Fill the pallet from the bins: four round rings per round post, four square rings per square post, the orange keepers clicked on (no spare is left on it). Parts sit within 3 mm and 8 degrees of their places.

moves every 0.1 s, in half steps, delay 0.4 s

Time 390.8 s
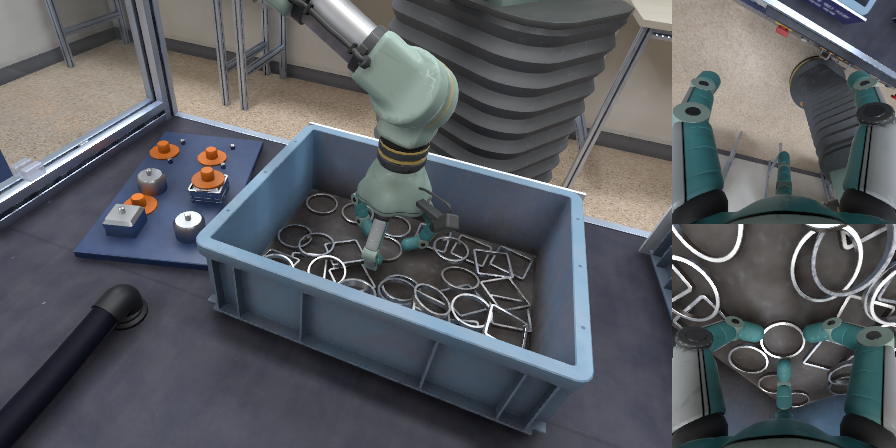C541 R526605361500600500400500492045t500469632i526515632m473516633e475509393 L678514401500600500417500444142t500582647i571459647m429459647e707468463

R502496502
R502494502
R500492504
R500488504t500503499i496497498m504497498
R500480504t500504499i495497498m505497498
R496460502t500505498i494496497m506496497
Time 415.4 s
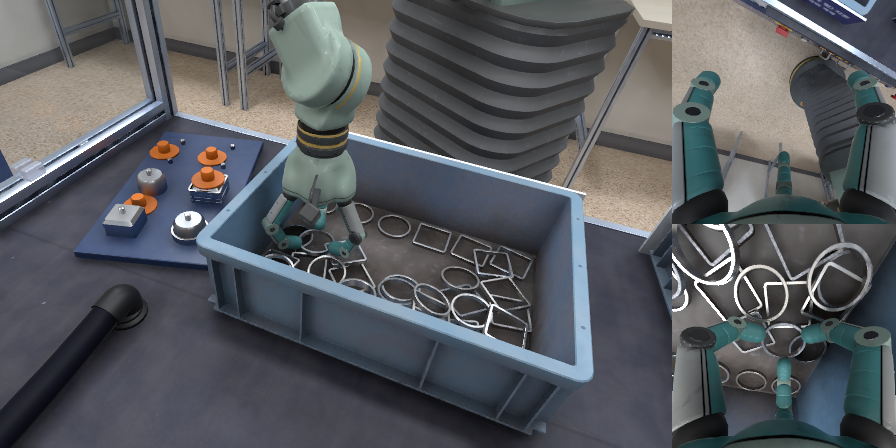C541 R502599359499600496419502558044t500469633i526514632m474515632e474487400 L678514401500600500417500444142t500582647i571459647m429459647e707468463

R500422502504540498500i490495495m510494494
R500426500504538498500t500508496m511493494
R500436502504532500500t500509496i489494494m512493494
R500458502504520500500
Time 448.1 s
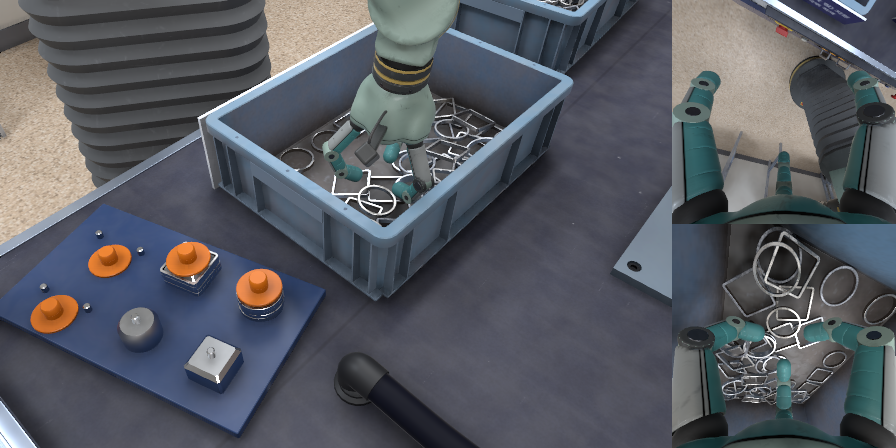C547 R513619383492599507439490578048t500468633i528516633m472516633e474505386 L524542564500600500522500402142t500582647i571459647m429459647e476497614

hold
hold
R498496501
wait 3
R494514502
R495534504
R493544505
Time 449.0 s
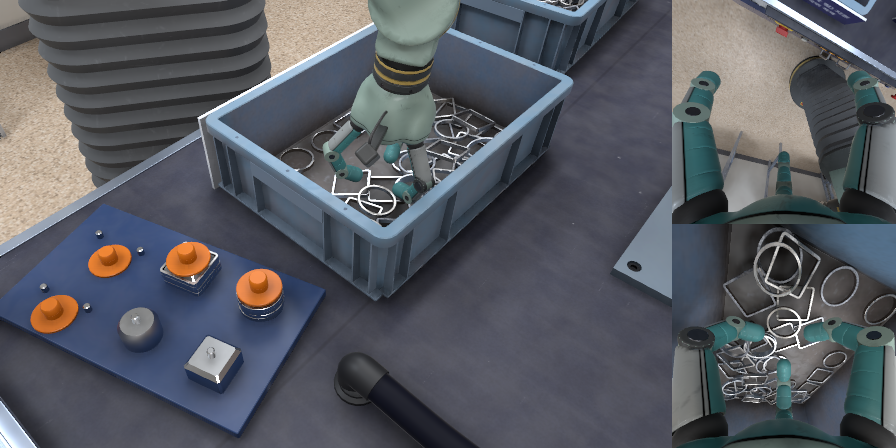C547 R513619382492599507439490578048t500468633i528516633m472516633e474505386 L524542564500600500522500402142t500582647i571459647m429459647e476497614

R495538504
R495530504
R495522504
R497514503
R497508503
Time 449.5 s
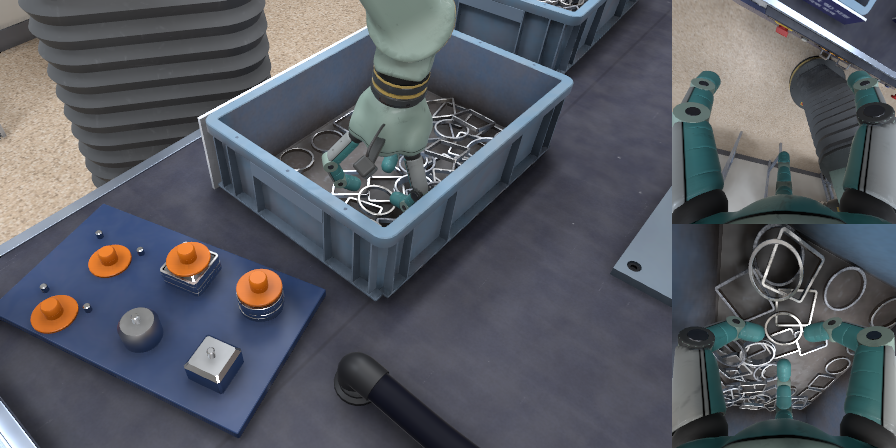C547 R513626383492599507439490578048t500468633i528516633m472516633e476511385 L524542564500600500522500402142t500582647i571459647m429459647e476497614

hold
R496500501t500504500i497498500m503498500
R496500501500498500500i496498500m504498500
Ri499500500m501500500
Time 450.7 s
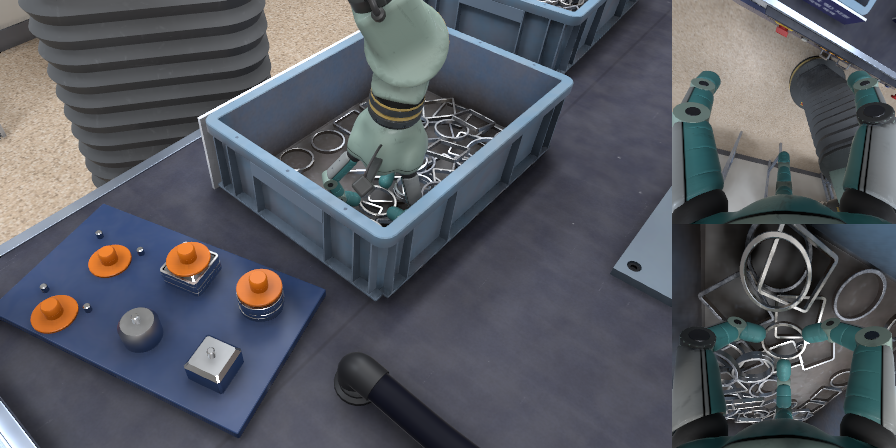C547 R513631383492599507438490578044t500469633i526515632m474515632e477514384 L524542564500600500522500402142t500582647i571459647m429459647e476497614

R498486501t500504498i495497498
R498480501t500505498i494497498m506496497
R498464501i493496497m507496497
R496448499t500506498m507495497
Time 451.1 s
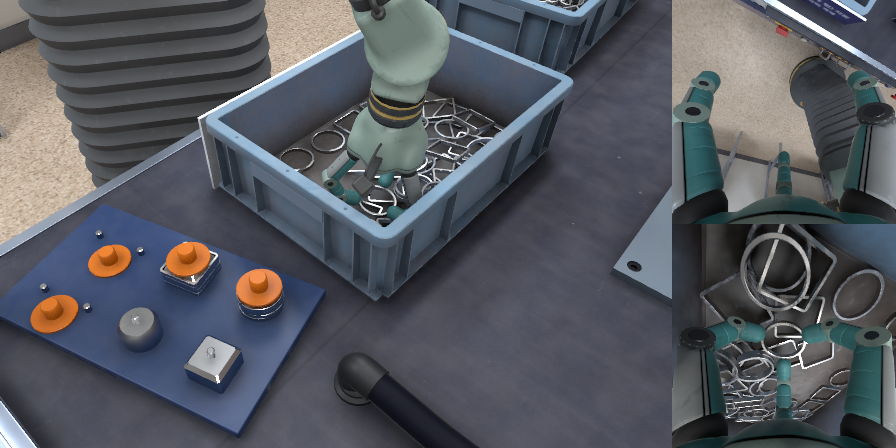C547 R513630383492599507438490578044t500469633i526515632m474515632e477513384 L524542563500600500522500402142t500582647i571459647m429459647e476497614

R495438498499492498500i492495496m508495496
R491438499499482498500t500507497i491495496m509494496
R490440497499472498500
R488440496499466498500t500508496i489494495m510493495
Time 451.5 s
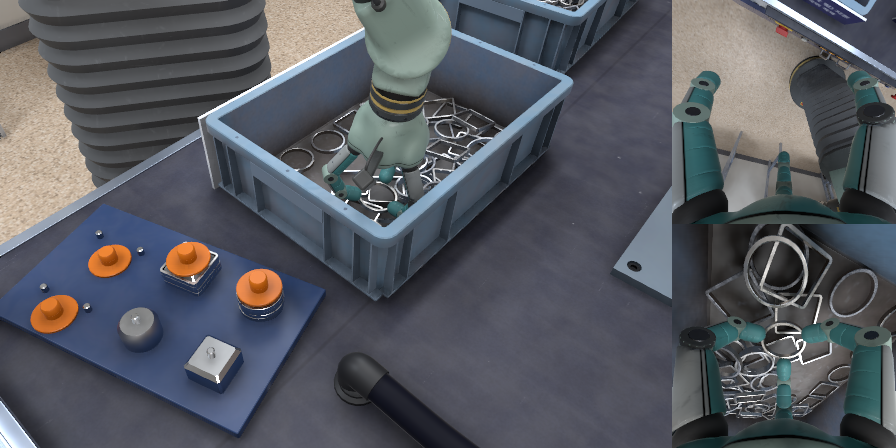C547 R513625383492599507438490578044t500469633i526514632m474515632e475509385 L524542563500600500522500402142t500582647i571459647m429459647e476497614

R488440496499464496500
R486440496499462496500t500510496i488493494m511492494
R486444496499466496500t500510495i487493493m512492493
R488450496499470498500
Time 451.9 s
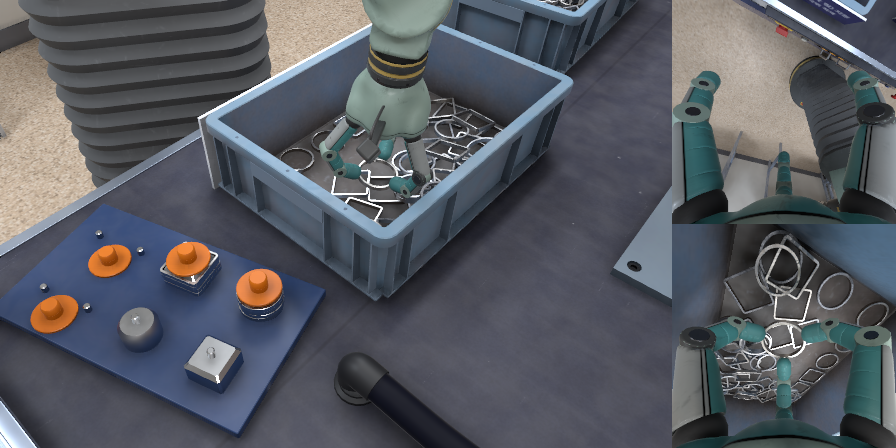C547 R511614382493600505427491567044t500469633i526514632m475515632e470501386 L524542564500600500522500402142t500582647i571459647m429459647e476497614

R491468499499482498500t500511494i486492492m513491492
R496484499t500512494i485491492m514490491
hold
Rt500513493i484491490m515490490
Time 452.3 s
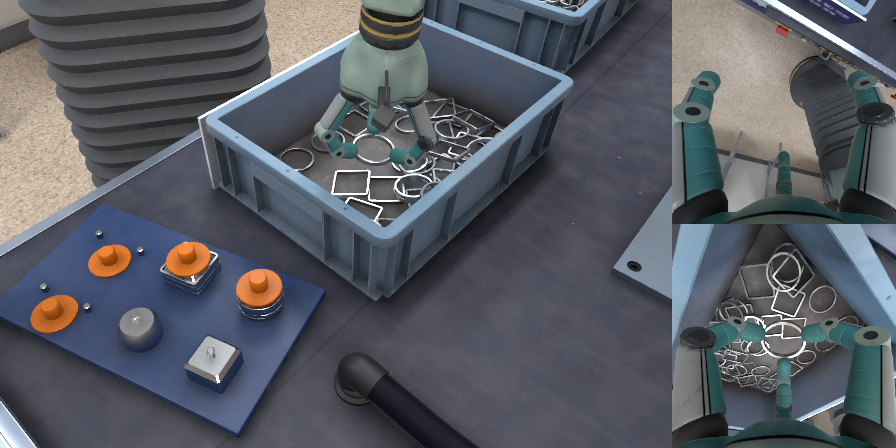C547 R510605381494600503414493551044t500469633i526514632m475514632e464494387 L524542564500600500522500402142t500582647i571459647m429459647e476497614

hold
Rt500514492i483490489m516489489
Rt500515492i482490489m517488489
hold
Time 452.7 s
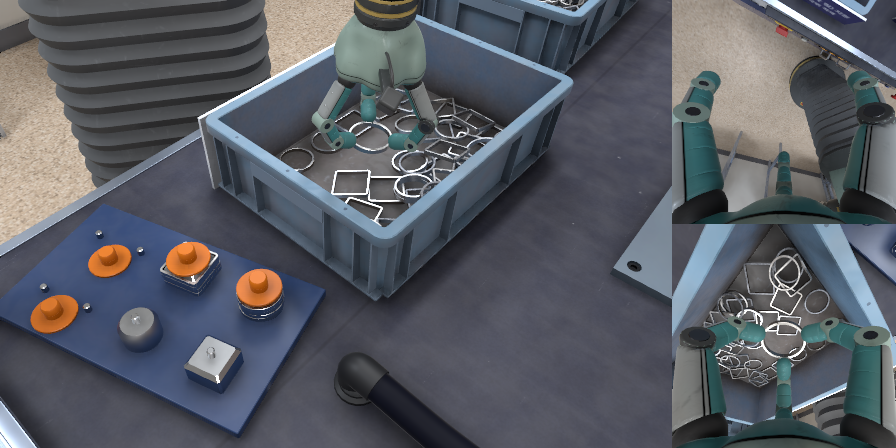C547 R509602381495600503412494546044t500469633i526514632m475514632e463493388 L524542564500600500522500402142t500582647i571459647m429459647e476497614

hold
R479484488500492500500
R458474472501484497500
R430466451501474496500
R409468434501468496500
R395478425499464496500
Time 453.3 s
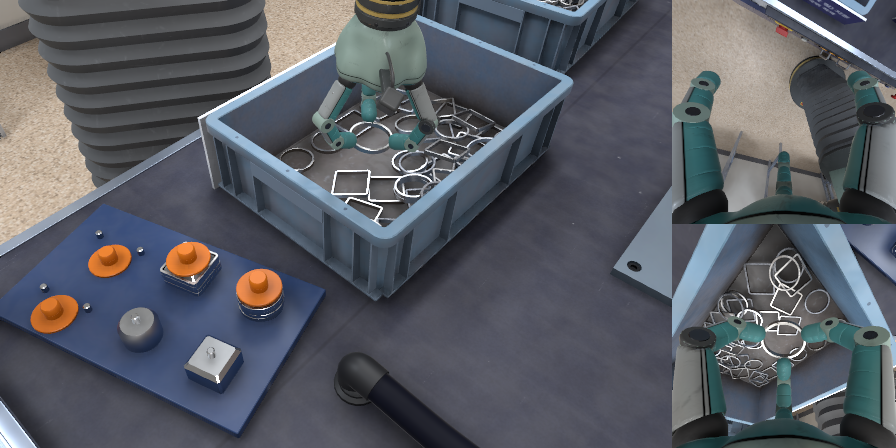C547 R509602381494600503412494546044t500469633i526514632m475514632e462492388 L524542564500600500522500402142t500582647i571459647m429459647e476497614

R392490423499462496500
R392504423499462496500
R394514423499462496500
R397524424498462494500i482489488m517487488
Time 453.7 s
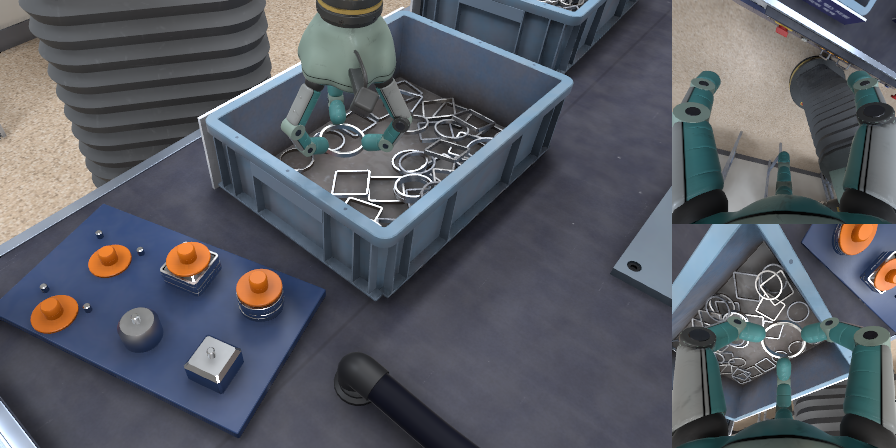C547 R496597371497600503405496530044t500469633i526514632m475514632e447489385 L524542564500600500522500402142t500582647i571459647m429459647e476497614

R397530424498462494500
R398538426499462496500
R398542428497462497500
R404550432497462497500
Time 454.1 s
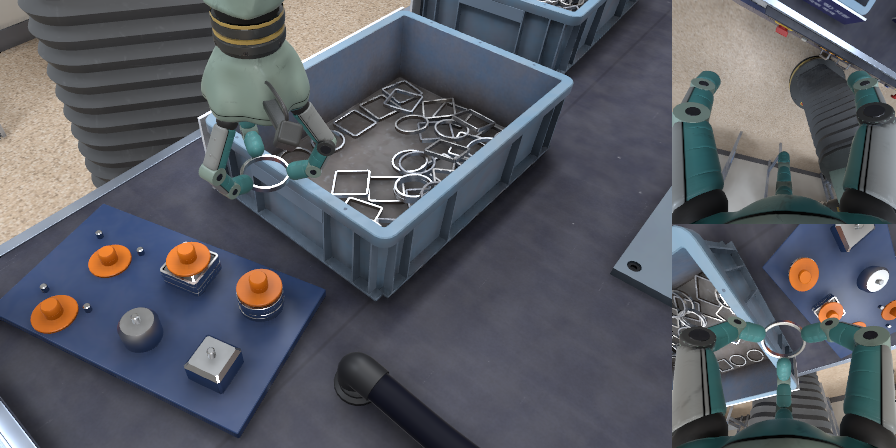C547 R476598356499600502400499507044t500469633i526514632m475514632e431492382 L524542564500600500522500402142t500582647i571459647m429459647e476497614

R412556438498464494500
R438562456499474496500
R464558475
R486538490
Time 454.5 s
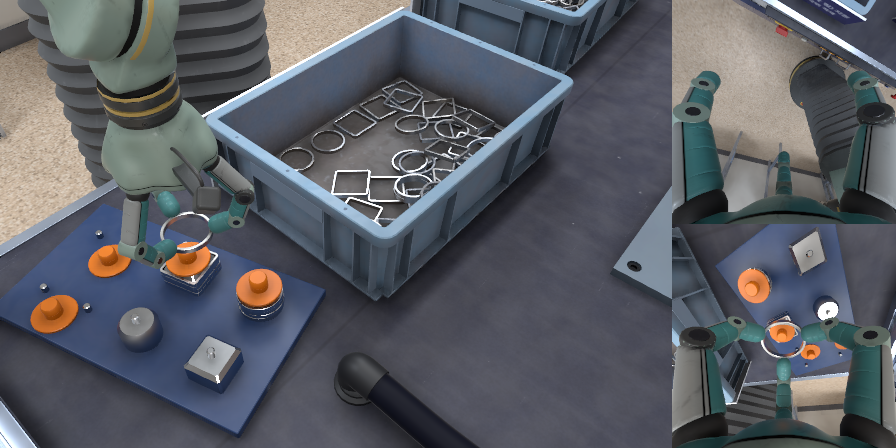C547 R455607340503600501402503479044t500469633i526514632m475514632e419501379 L524542563500600500522500402142t500582647i571459647m429459647e476497614

R495514498
hold
hold
Rt500516491i482489489m516486489
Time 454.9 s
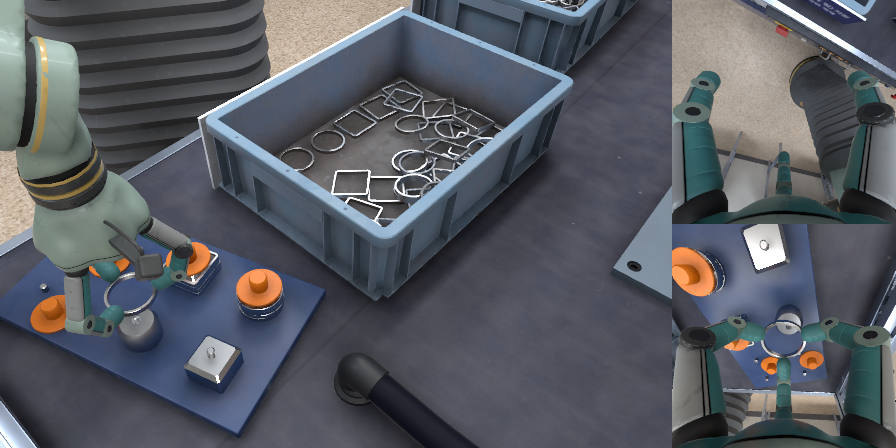C547 R447618334504600502405505468044t500469633i526514632m475514632e415511375 L523542563500600500522500402142t500582647i571459647m429459647e476497614

hold
hold
hold
hold
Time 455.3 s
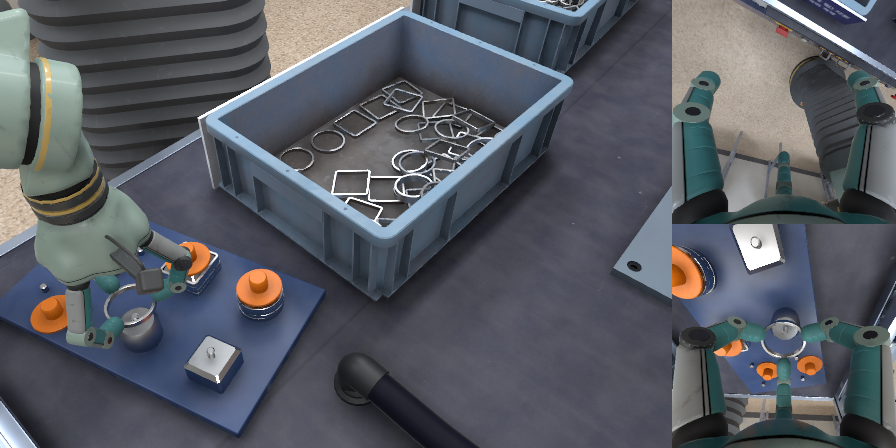C547 R447619334504600501405504468044t500469633i526514632m475514632e415511375 L524542564500600500522500402142t500582647i571459647m429459647e476497614

hold
R496510501
R496524501502500499500
R498530501
R500526500
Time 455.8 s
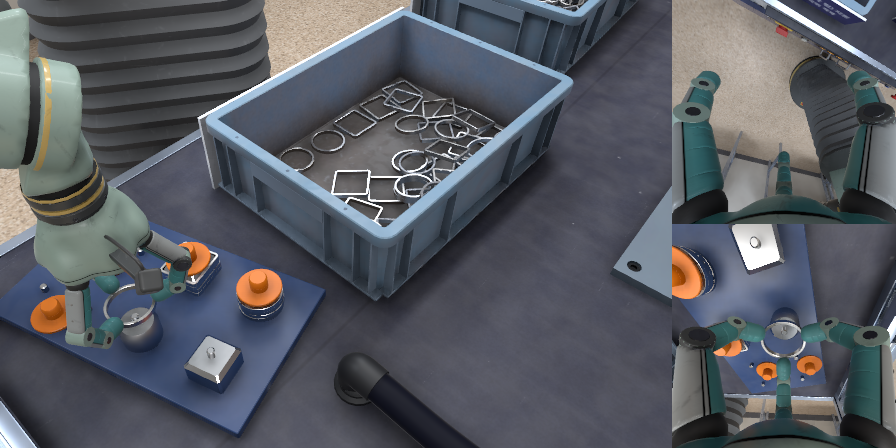C547 R447619334504600501405504468044t500469633i526514632m475514632e415511375 L524542564500600500522500402142t500582647i571459647m429459647e476497614

R498520501
R499518503
R497518503
R498518501
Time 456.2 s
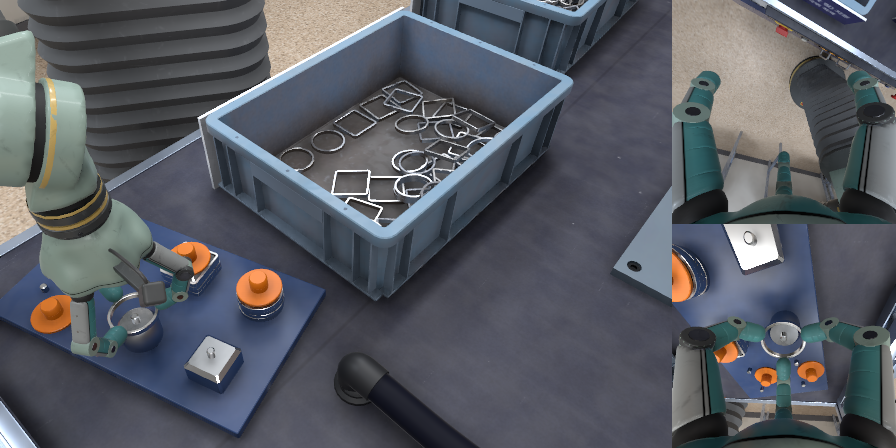C547 R447624334504600502405505468044t500469633i526514632m474514632e416515374 L524542563500600500522500402142t500582647i571459647m429459647e476497614

R498520501
R498520501t500513493i486492492m513490492
R497514503t500504498i495497498m504496498
Rt500499500i501500500m499500500
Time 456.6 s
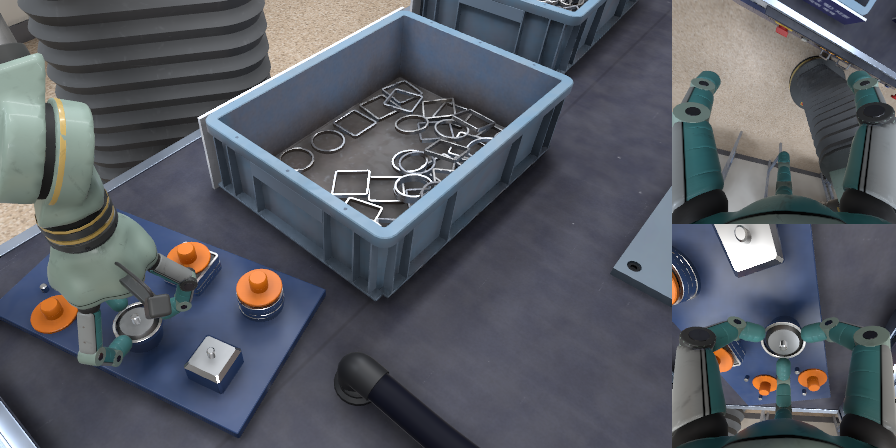C547 R447628334504600502405505468044t500469633i526514632m474514632e417518373 L524542564500600500522500402142t500582647i571459647m429459647e476497614

R498498501t500498502i502501500m498501500
Rt500496505i503502502m497502502
Rt500494507i507504507m493504507
Rt500497503
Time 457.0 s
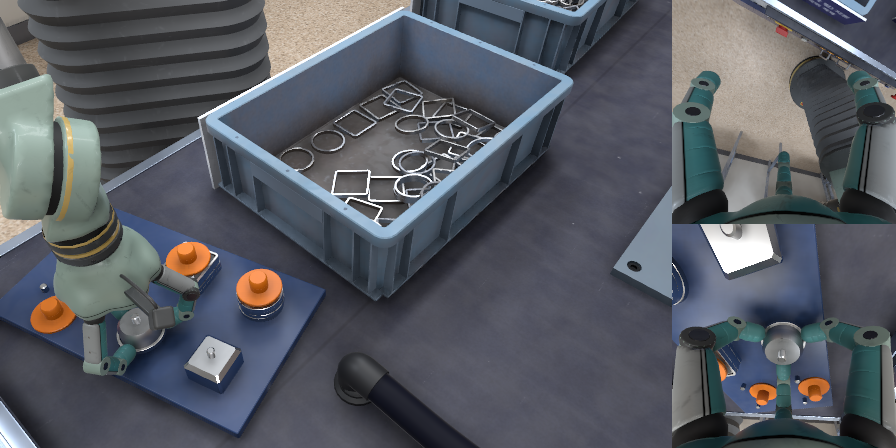C547 R447631334504600502405505468044t500469633i526514632m474514632e418520372 L524542563500600500522500402142t500582647i571459647m429459647e476497614

Rt500498501i504503504m496503504
hold
Rt500499500i501502501
Rt500500499
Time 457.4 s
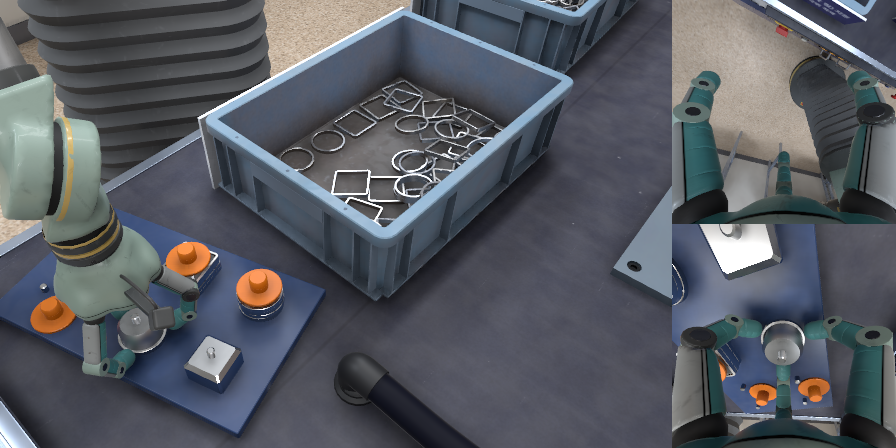C547 R447631334504600502405505468056t500463639i531517638m468517638e418520372 L524542564500600500522500402142t500582647i571459647m429459647e476497614

Ri501502501m499502501
R496496501t500499500
R496476501t500499501i502502502
R499452503i502502501
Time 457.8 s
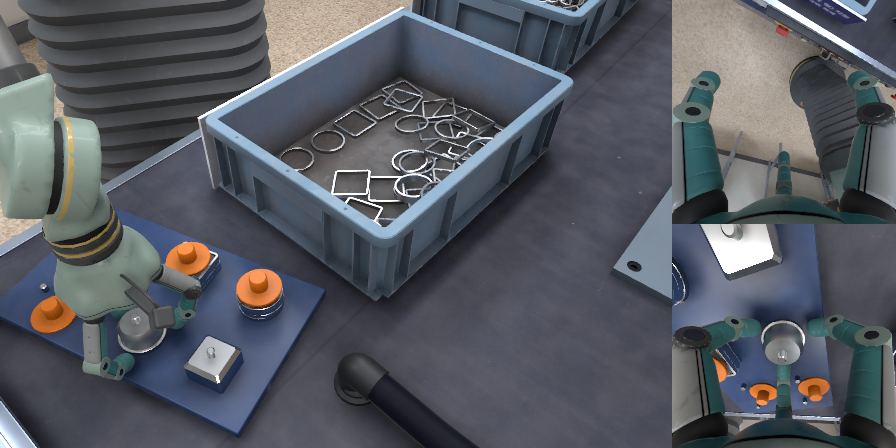C547 R447631334504600502405504468057t500463639i532518638m468518639e418520372 L524542564500600500522500402142t500582647i571459647m429459647e476497614

R502418506499500503500i500501500
R510398516t500501499i499500500m500499500
R528398537499502503500i498499498m501499498
R549414561499506498500e504428528
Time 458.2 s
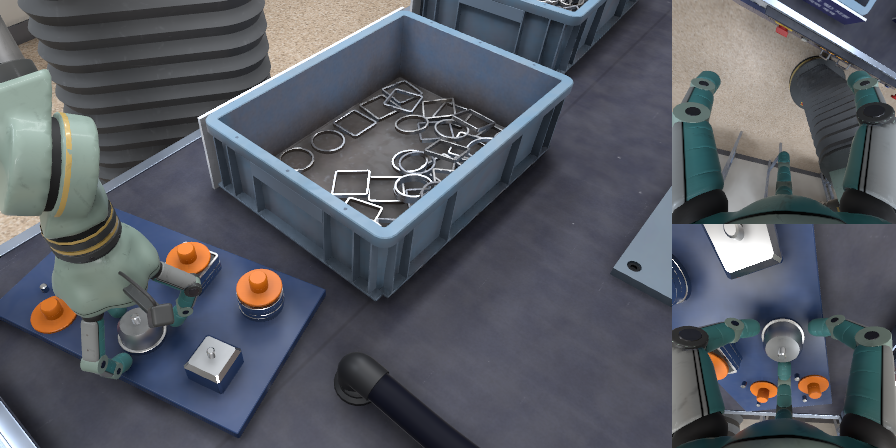C547 R447626334504600502405504468061t500462639i533520640m467520639e417517373 L524542563500600500522500402142t500582647i571459647m429459647e476497614

R563432577501508496500m501499499
R569440582501508496500
R572446583501506496500
R572450585501506496500
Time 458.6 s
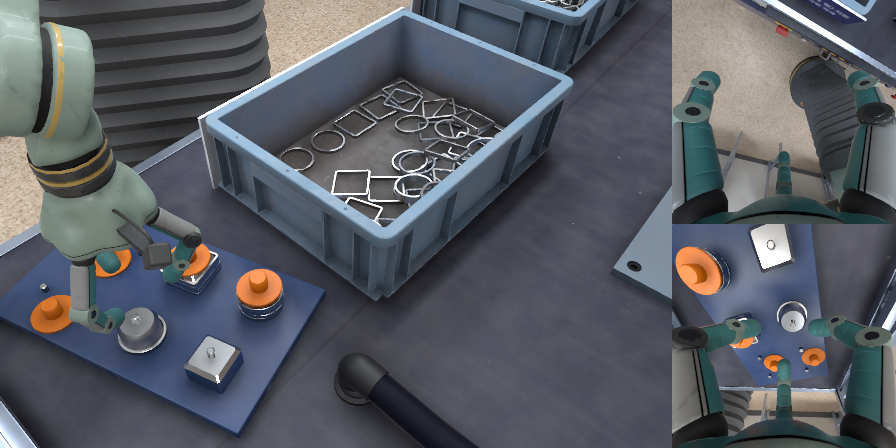C547 R454608341503600500405503470057t500463638i531519638m468519638e417503378 L524542564500600500522500402142t500582647i571459647m429459647e476497614

R573458587500506494500
R574466590500508494500
R577478592501506496500
R577488592501506496500
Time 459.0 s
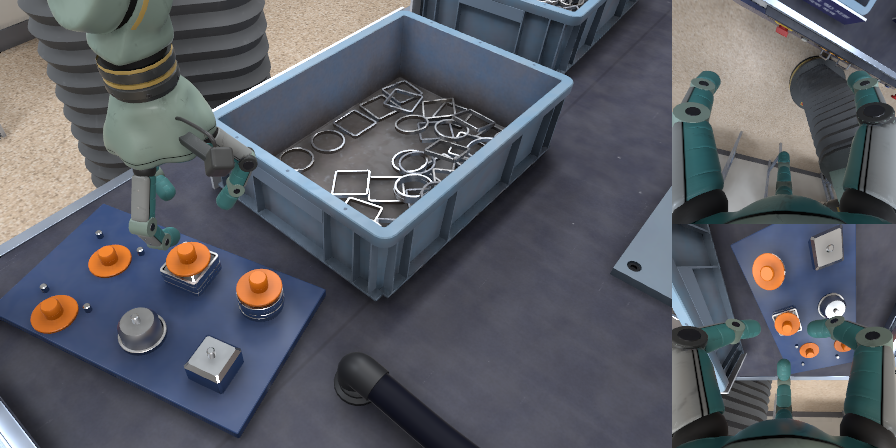C547 R466600355505600500404505474057t500463638i531519638m468518638e421491384 L524542563500600500522500402142t500582647i571459647m429459647e476497613

R579498591502508495500
R577510592502508493500
R572532585500508494500
R563552575500508494500
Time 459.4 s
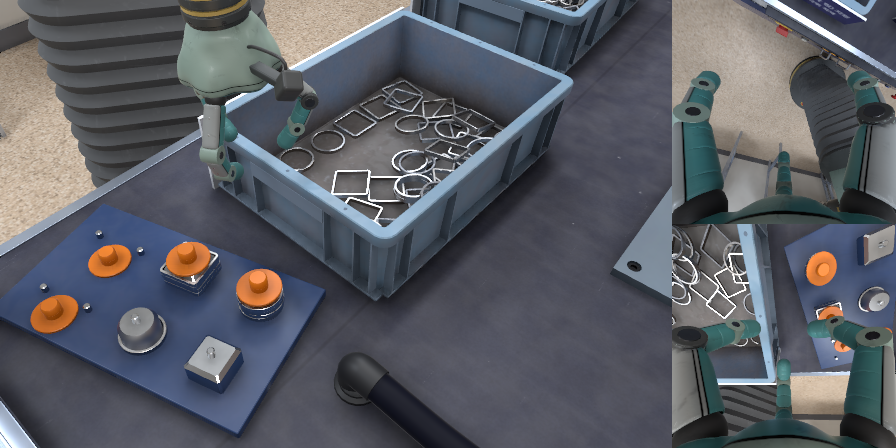C547 R481595371508600499403508478057t500463638i531519638m468518638e431484388 L524542564500600500522500402142t500582647i571459647m429459647e476497614

R548566557500506494500e618524511
R534568541500506494500
R521568531501506496500e591542504
R515564524e550556480
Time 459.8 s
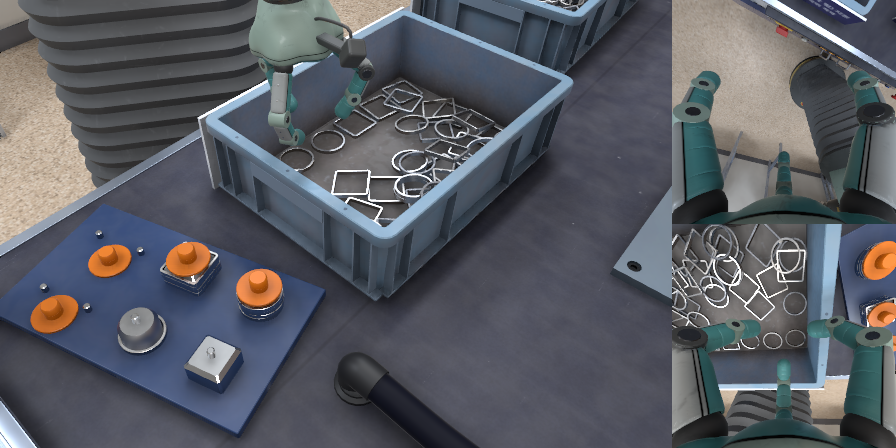C547 R495601387511599498402510483057t500463638i531519638m468518638e450483391 L524542564500600500522500402142t500582647i571459647m429459647e476497613

R512556515
R506536506
hold
hold
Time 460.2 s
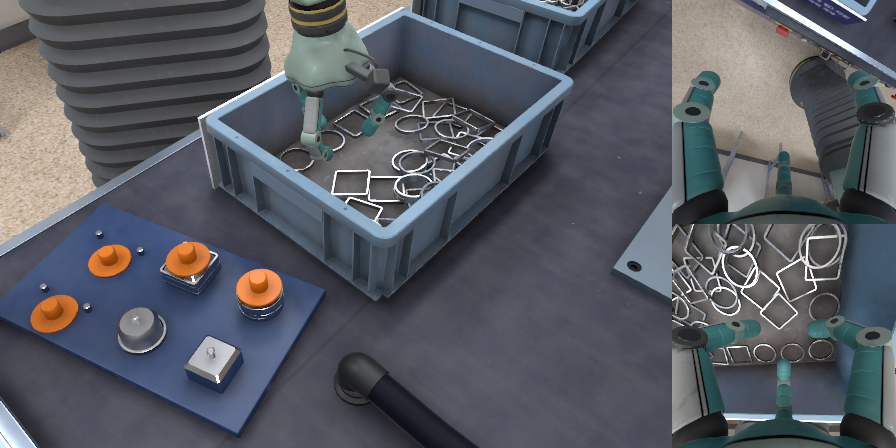C547 R501614394513599498402512486057t500463638i531519638m468518638e467490391 L524542564500600500522500402142t500582647i571459647m429459647e476497614

R499496503
hold
hold
hold
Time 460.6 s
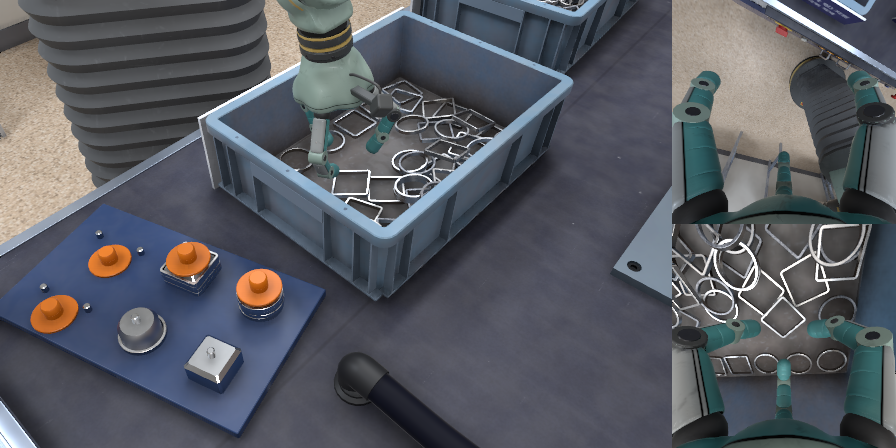C547 R502619394513599498402513486057t500463638i531519638m468518638e467496387 L524542563500600500522500402142t500582647i571459647m429459647e476497614

hold
hold
R501518502
R503538501499500498500
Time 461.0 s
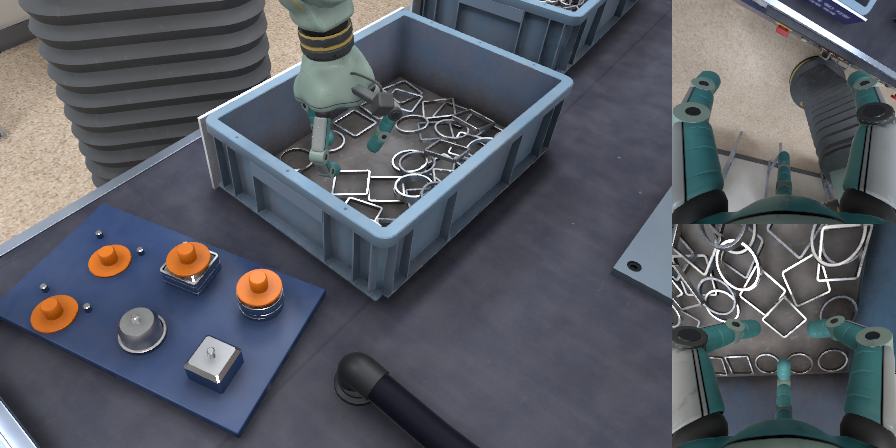C547 R502619394513599498402513486057t500463638i531519638m468518638e467496387 L524542564500600500522500402142t500582647i571459647m429459647e476497614

R502548499
R504542499
R502530499
R501522502
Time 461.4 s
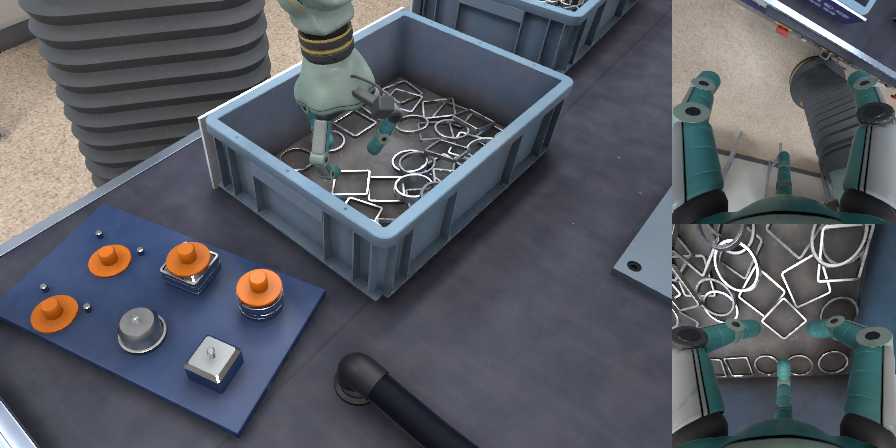C547 R503624394514599498402513486057t500463638i531519638m468518638e467500385 L524542564500600500522500402142t500582647i571459647m429459647e476497614

R499512503
R499508503
hold
Rt500502498i497497495m504498495
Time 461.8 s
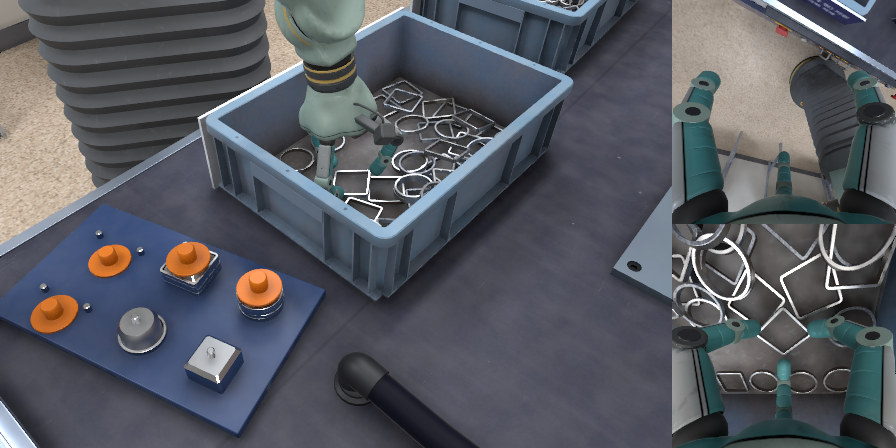C547 R503630394514599498402514486057t500463638i531519638m468518638e466508381 L524542563500600500522500402142t500582647i571459647m429459647e476497614

Rt500511495i490493495m510494495
Rt500511495i490494496m510494496
Rt500506498i500501500m500501500
Rt500504500i492496496m508495496
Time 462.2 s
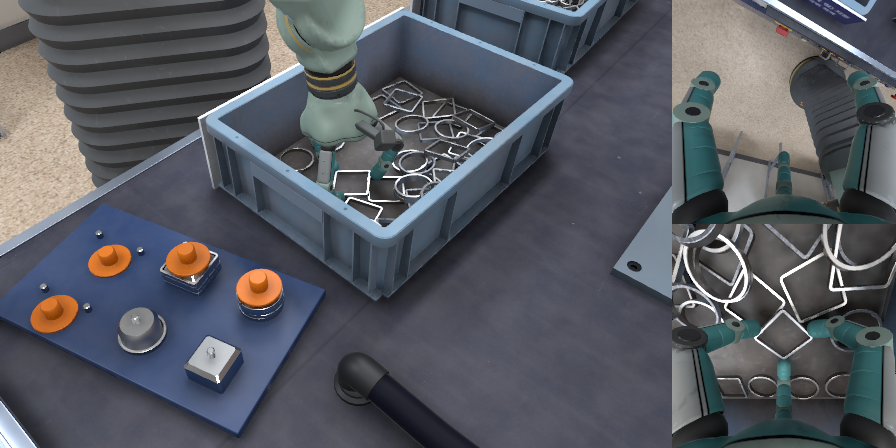C547 R504631394514599498402514486056t500464638i530518637m469518637e466510380 L524542564500600500522500402142t500582647i571459647m429459647e476497614

Rt500511497i484491491m516490491
R496496501t500516493i479487486m522486486
R496494501i479488487
R497492503
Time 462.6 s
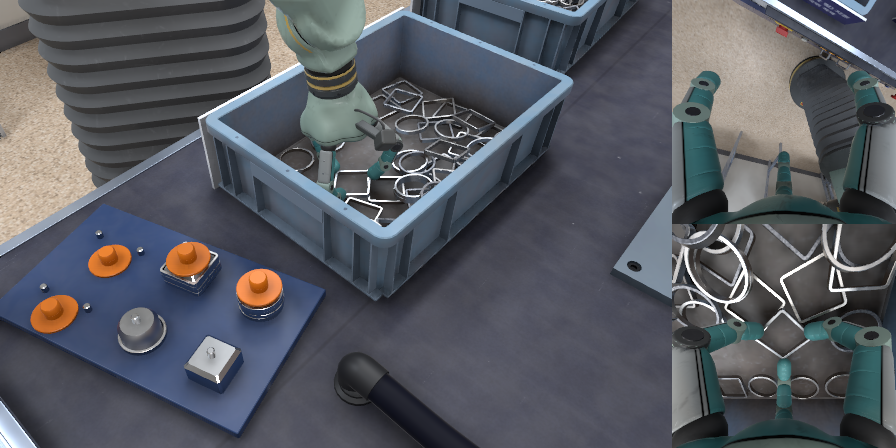C547 R504631394514599498402514486050t500467636i528517635m471518635e466510380 L524542564500600500522500402142t500582647i571459647m429459647e476497614

R497488503m523487487
R494480502
R494460500e510456522
R493440498e513432538
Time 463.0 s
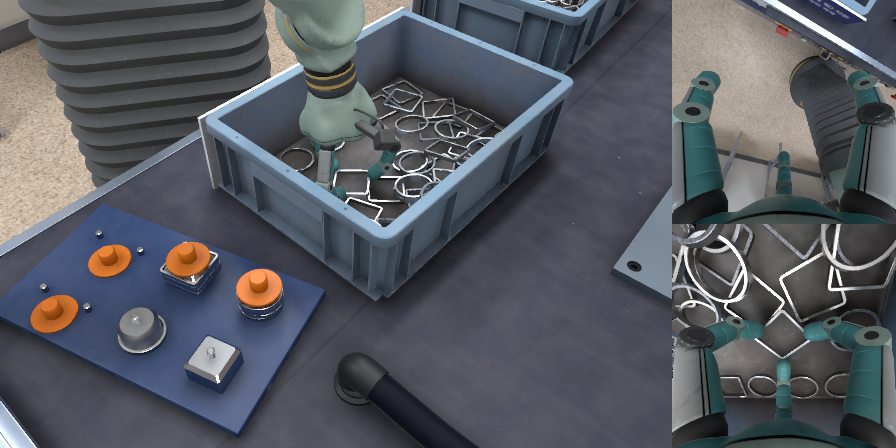C547 R504631394514599498402514486050t500466637i528516634m471516635e466509380 L524542563500600500522500402142t500582647i571459647m429459647e476497614

R492428494501510504500e520418552
R492426490501520510500e505430543
R492424484503530514500e481446524
R491424482505534515500e458462506
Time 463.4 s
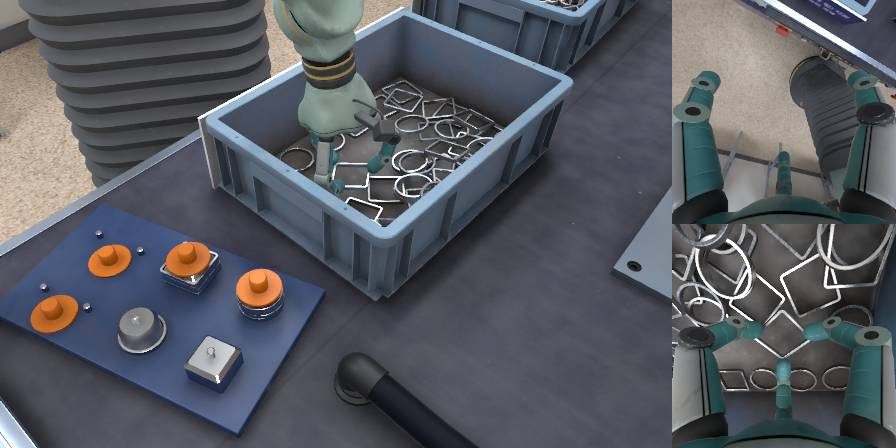C547 R503624393514599498402514486050t500466638i528516634m471516635e466502384 L524542563500600500522500402142t500582647i571459647m429459647e476497614

R490428482507536514500
R490436484507532513500
R494454489503520509500
R497476497t500518491i479489488m522487487
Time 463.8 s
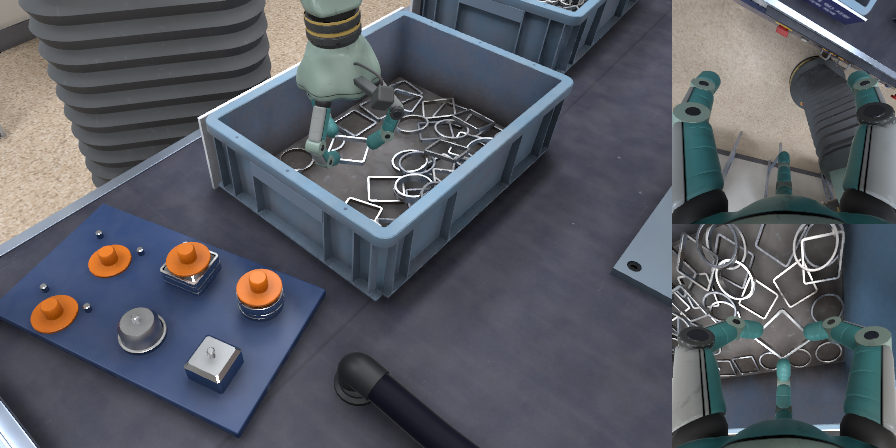C547 R502611390507600498400507503050t500466638i528516634m471516635e463490389 L524542564500600500522500402142t500582647i571459647m429459647e476497614

R498492501501502502500
hold
hold
hold
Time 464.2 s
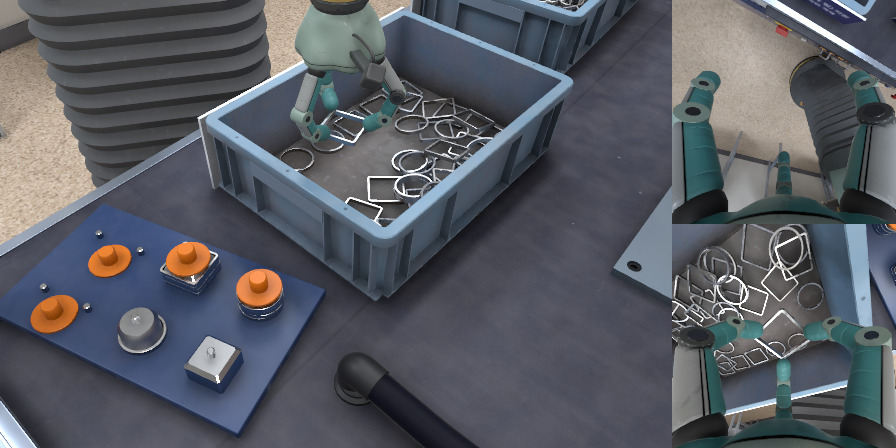C547 R501602388500600500402500518050t500466638i528516634m471516635e458487390 L523542563500600500522500402142t500582647i571459647m429459647e476497614

hold
hold
R488488485
R476480462
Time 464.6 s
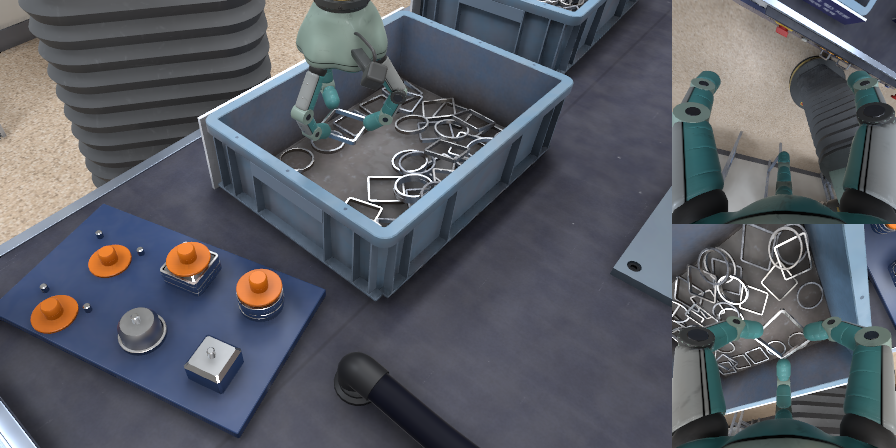C547 R501602388500600500402500518050t500466638i528516634m471516635e457487389 L524542563500600500522500402142t500582647i571459647m429459647e476497614

R461474431499500498500
R452474411i480489489
R445480398497500499500
R442488395497500499500
